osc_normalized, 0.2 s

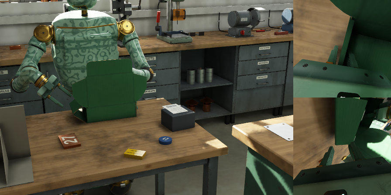R 553 -204 113, 35 68 -64, -29 73 62, 52. L 551 130 23, 41 15 -90, 1 -99 -16, 26. Base. Camera 2154 -379 644, -89 33 -32, 35 94 -2

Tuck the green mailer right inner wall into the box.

[0.008, 0.040, -0.149, 0.113, 0.007, 0.050, -0.10, 0.000, 0.000, 0.000, 0.000, 0.000, 0.000, 0.53, 0.000, 0.000, 0.000]
